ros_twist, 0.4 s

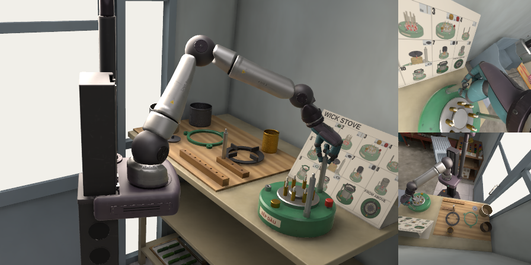R 637 -48 192, -1 2 -100, 86 -52 -2, 3, tips 16 34 124, 16 59 125, 6 44 67, -10 40 59, -21 40 54. Base. Camera -98 -1204 776, 23 90 -37, 97 -22 6

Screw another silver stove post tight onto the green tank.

twist: {linear: {x: 0.000, y: 0.001, z: 0.002}, angular: {x: -0.02, y: 0.00, z: -1.95}}
gripper: {position: 0.000}
thumb: {thumb_x: 0.000, thumb_y: 0.000, thumb_z: 0.000}
index: {index_x: 0.000, index_y: 0.000, index_z: 0.000}
middle: {middle_x: 0.000, middle_y: 0.003, middle_z: -0.005}
ring: {ring_x: -0.002, ring_y: 0.002, ring_z: -0.002}
little: {little_x: 0.000, little_y: 0.001, little_z: -0.002}
cmd_vel: {linear: {x: 0.000, y: 0.000}, angular: {z: 0.000}}
